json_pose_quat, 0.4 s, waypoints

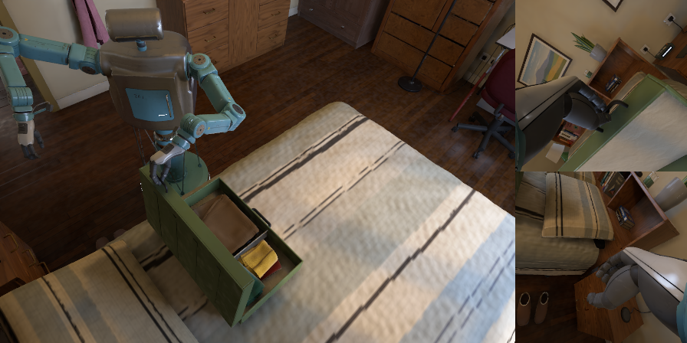R 473 -376 362, -7 0 -100, 100 0 -7, 36, tips 15 21 124, 21 72 125, 4 72 125. L 678 156 480, 43 -16 -89, -61 67 -42, 0, tips 15 -38 124, 20 -52 124, 4 -54 125. Base. Camera 1345 424 1409, -61 6 -79, 1 100 7
{"right": {"position": [0.473, -0.376, 0.362], "rotation": [0.023, -0.706, -0.708, 0.024], "gripper": 0.036, "thumb": [0.015, 0.021, 0.124], "index": [0.021, 0.072, 0.125], "middle": [0.004, 0.072, 0.125]}, "left": {"position": [0.678, 0.156, 0.480], "rotation": [0.176, -0.371, 0.898, -0.160], "gripper": 0.000, "thumb": [0.015, -0.038, 0.124], "index": [0.020, -0.052, 0.124], "middle": [0.004, -0.054, 0.125]}, "base": [0.000, 0.000, 0.000]}

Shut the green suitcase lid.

{"right": {"position": [0.472, -0.376, 0.362], "rotation": [0.022, -0.706, -0.708, 0.025], "gripper": 0.037, "thumb": [0.015, 0.020, 0.125], "middle": [0.005, 0.072, 0.125]}, "left": {"position": [0.655, 0.182, 0.480], "rotation": [0.179, -0.371, 0.895, -0.173], "thumb": [0.017, -0.055, 0.117], "index": [0.020, -0.043, 0.120], "middle": [0.004, -0.046, 0.121]}}
